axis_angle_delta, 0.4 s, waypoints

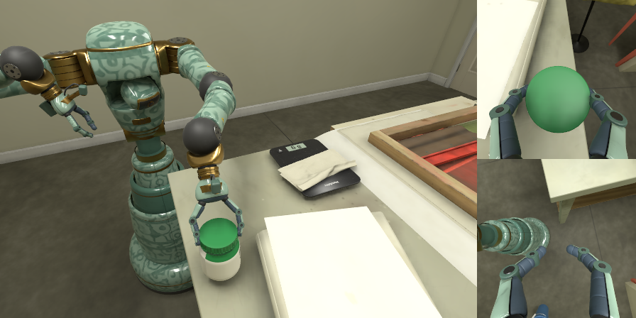R 330 -102 1021, 8 41 -91, 99 -17 0, 22, tips 0 -17 97, 0 16 96. L 672 102 959, 69 -7 -72, -10 -99 0, 59, tips 0 37 97, 0 -32 97. Camera 949 43 1332, -75 26 -60, 35 94 -2

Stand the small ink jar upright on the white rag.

right position: 0.0 0.0 0.0; rotation: 0.05 -0.89 -0.46 0.3; gripper: 2.2; thumb: 0.0 0.0 0.0; index: 0.0 0.0 0.0
left position: -3.2 5.1 4.4; rotation: -0.95 -0.23 0.21 0.1; gripper: 4.4; thumb: 0.0 -2.4 -0.3; index: 0.0 3.5 -1.0
